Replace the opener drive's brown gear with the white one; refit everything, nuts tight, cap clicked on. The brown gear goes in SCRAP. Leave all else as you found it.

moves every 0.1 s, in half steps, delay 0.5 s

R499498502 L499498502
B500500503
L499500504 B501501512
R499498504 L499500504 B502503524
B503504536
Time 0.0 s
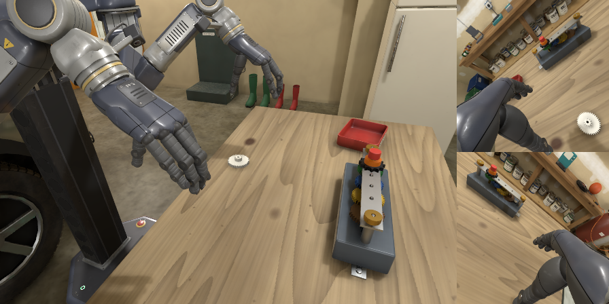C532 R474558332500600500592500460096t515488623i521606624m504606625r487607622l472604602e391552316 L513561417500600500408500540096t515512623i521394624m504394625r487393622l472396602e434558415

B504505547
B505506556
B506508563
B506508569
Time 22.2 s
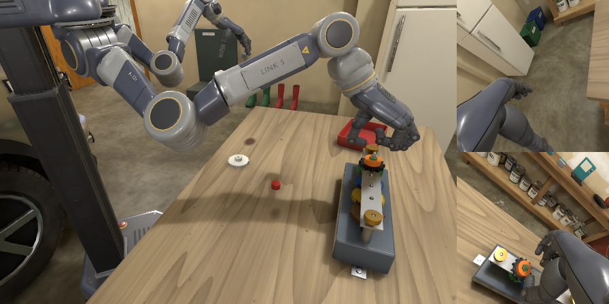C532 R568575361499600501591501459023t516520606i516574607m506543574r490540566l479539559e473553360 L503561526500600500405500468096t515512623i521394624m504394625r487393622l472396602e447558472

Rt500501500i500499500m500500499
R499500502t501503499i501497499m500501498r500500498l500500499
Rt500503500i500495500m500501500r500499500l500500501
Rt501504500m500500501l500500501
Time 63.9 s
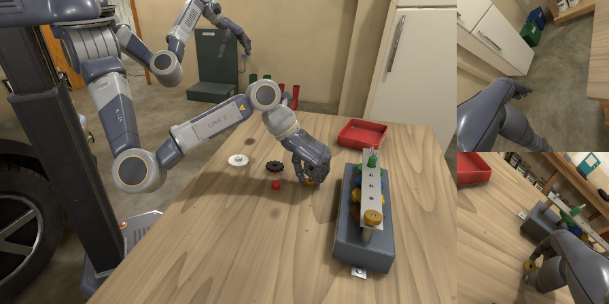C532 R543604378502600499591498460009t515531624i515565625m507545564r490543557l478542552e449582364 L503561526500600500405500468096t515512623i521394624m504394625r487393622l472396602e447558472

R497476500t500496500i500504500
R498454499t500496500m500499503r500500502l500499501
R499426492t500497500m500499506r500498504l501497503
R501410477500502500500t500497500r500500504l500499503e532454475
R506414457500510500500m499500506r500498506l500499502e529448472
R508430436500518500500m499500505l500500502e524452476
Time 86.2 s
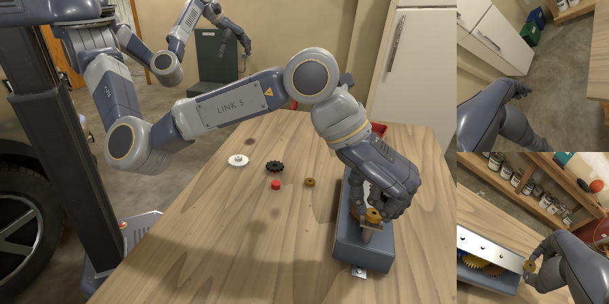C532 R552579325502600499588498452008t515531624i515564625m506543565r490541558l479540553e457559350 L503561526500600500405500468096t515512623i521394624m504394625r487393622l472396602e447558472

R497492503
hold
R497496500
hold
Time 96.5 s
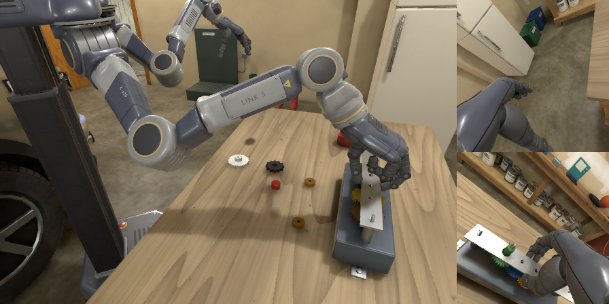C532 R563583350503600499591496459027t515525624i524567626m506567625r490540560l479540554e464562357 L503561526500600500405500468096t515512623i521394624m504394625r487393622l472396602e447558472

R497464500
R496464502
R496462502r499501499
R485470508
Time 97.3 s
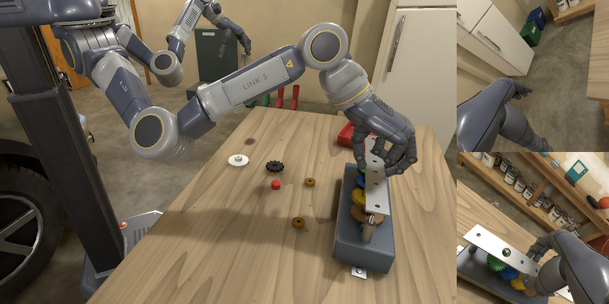C532 R563573350503600499591496460027t515525624i524567626m506567625r490542557l478542551e466558356 L503561526500600500405500468096t515512623i521394624m504394625r487393622l472396602e447558472

R437552530
R440556530
R445562524
R457568519
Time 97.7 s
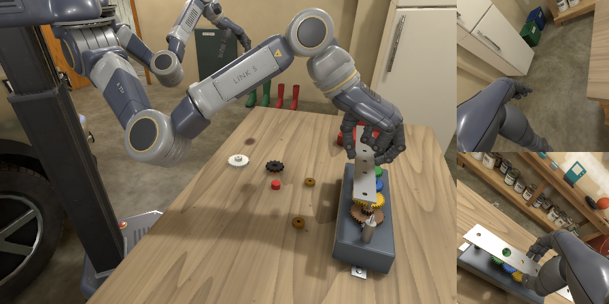C532 R556570353504600498591496460027t515525624i524567626m506567625r490542556l478542551e463560355 L503561527500600500405500468096t515512623i521394624m504394625r487393622l472396602e447558472

R471570515e459542523
R484562510e469530518
R492548503
R497532500
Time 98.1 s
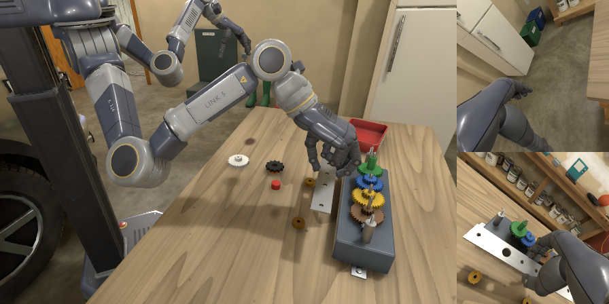C532 R543582359504600498591496460027t515525624i524567626m506567625r490542556l478542551e451573356 L503561526500600500405500468096t515512623i521394624m504394625r487393622l472396602e447558472

R497518500
R497508500
hold
hold
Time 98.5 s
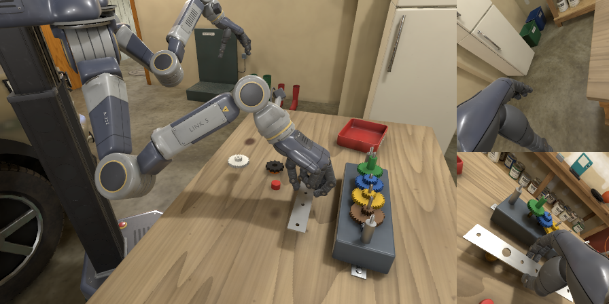C532 R537597362504600499591496460027t515525624i524567626m506567625r490542556l478542551e442583361 L503561526500600500405500468096t515512623i521394624m504394625r487393622l472396602e447558472

hold
hold
hold
hold
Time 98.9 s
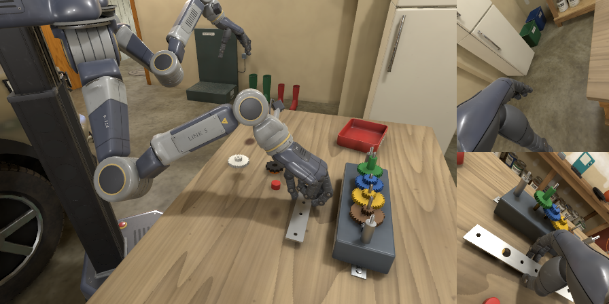C532 R536602362504600499591496460027t515525624i524567626m506567625r490542556l478542551e440585363 L503561526500600500405500468096t515512623i521394624m504394625r487393622l472396602e447558472

hold
hold
hold
Rt503517496i498489497r500501500
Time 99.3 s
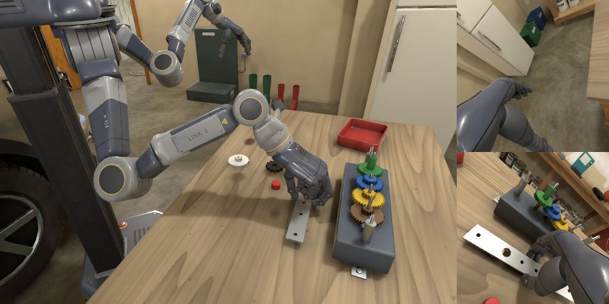C532 R536602361504600499591496460027t515525624i524567626m506567625r490542556l478542551e440585363 L503561526500600500405500468096t515512623i521394624m504394625r487393622l472396602e447558472

hold
hold
hold
Rt502515496i499490497m500495498
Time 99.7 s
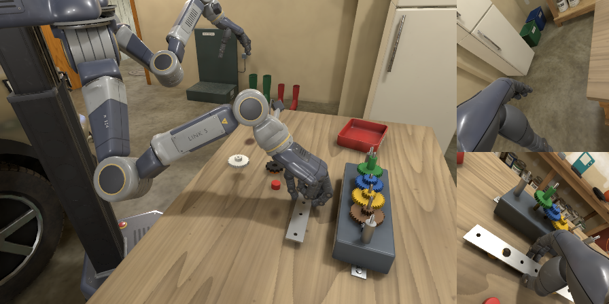C532 R536602361503600499591496460027t515525624i524567626m506567625r490542556l478542551e440585363 L503561526500600500405500468096t515512623i521394624m504394625r487393622l472396602e447558472

Rt501506499i500496499m500498499
Rt500499500i500501500m500501500
Rt500498500i500502500m500502500
Rt500497500i500503500m500503500
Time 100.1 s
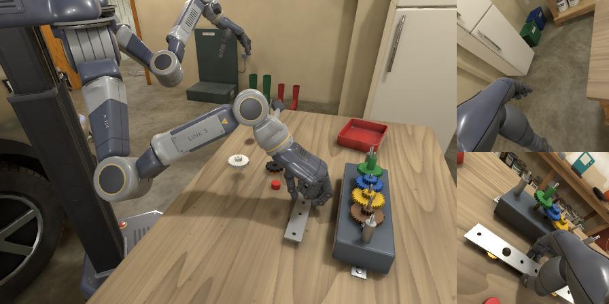C532 R536602361503600499591496460027t516525624i524567626m506567625r490543556l478542551e440585363 L503561526500600500405500468096t515512623i521394624m504394625r487393622l472396602e447558472

Rt500496500i500504500m500504500
Rt500492500i500510500m500509500r500498503l501498502
Rt499494500r500497504l501498503
Ri500506500r500498506l500498505
Rr500500504l500499504
Rr500500503
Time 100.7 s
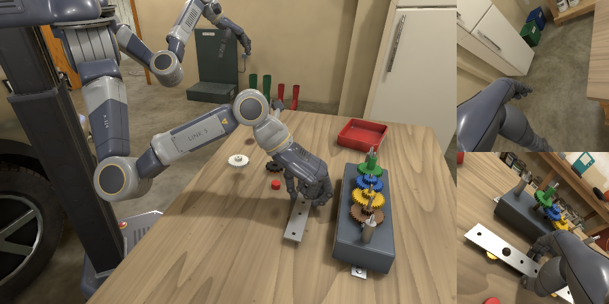C532 R536602361503600499591496460032t516522624i524569626m507569625r490543556l478542551e440585363 L503561526500600500405500468096t515512623i521394624m504394625r487393622l472396602e447558472

Rr500500502l501500502
R499496502r500500502
R499482502r500500502l501500502
R497468500r500500502l500500502
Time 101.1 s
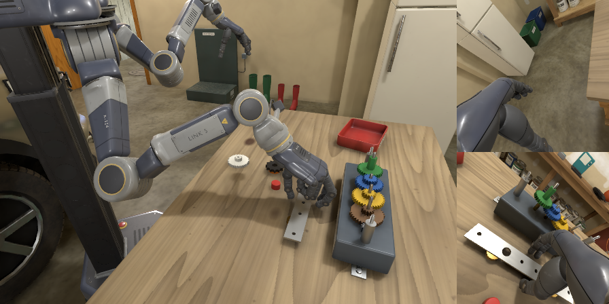C532 R536602361503600499591496460048t515516624i524578626m507578625r490540560l478540554e440585363 L503561526500600500405500468096t515512623i521394624m504394625r487393622l472396602e447558472

R497460500
R496462502r500500501
R497472503
R499488502
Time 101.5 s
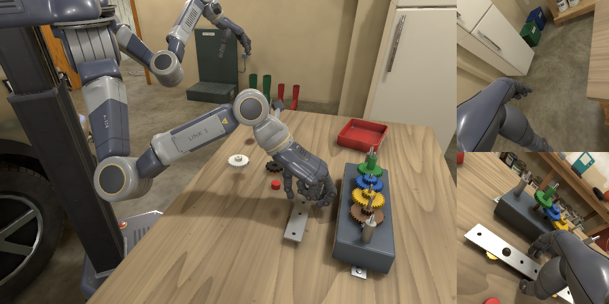C532 R537602362503600499591496460048t515515624i524579626m507578625r490541564l479539558e440585363 L503561526500600500405500468096t515512623i521394624m504394625r487393622l472396602e447558472

hold
hold
hold
Rt500498500i499503500m499498499
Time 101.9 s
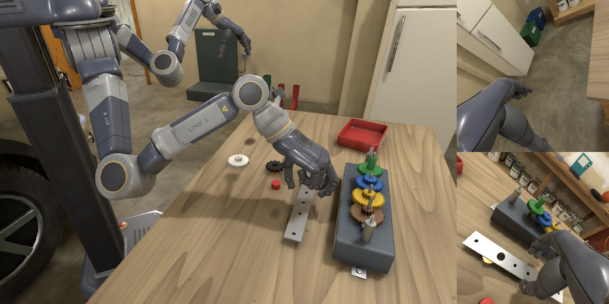C532 R536594362504600499591496460048t515515624i524579626m507578625r490540566l478539559e442582360 L503561526500600500405500468096t515512623i521394624m504394625r487393622l472396602e447558472

Rt500491501i497511501m499484491
Rt500481500i494520500m499471475
Rt500477499i494522498m500470459
Rt500481498i494516497m501481463
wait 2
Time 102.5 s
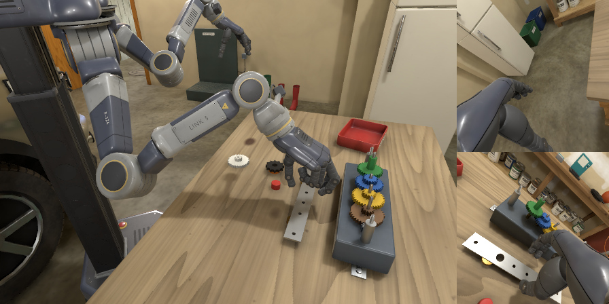C532 R537594362503600499591496460049t515514624i523580626m506577624r490540566l478539560e443582360 L503561526500600500405500468096t515512623i521394624m504394625r487393622l472396602e447558472

Rm500500495
Rm500501496
R497486500
R497470500
